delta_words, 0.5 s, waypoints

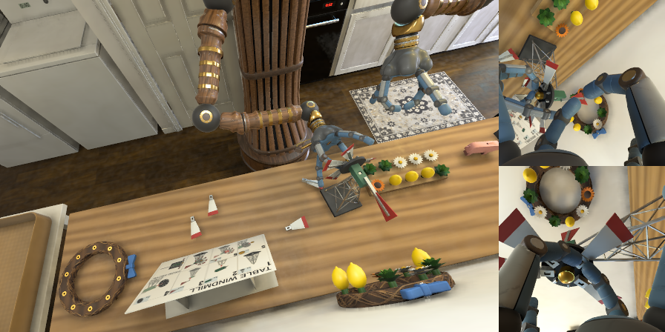R 269 748 370, 32 -1 -95, 85 44 28, 7, tips 0 -13 163, 133 0 166, 0 14 163, -133 0 166. L 433 603 494, 12 77 -63, 97 3 23, 13, tips 0 16 163, 146 0 157, 0 -16 163, -146 0 158. Base. Camera 1754, -8 88 46, 100 9 0

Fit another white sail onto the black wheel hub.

R right 10 down 3 away 3 tipaway 6 tipright 19 close 7t500504497i500500500m499493495r500500500 L right 0 close 1t500499500m500500500r501500501 B500500500
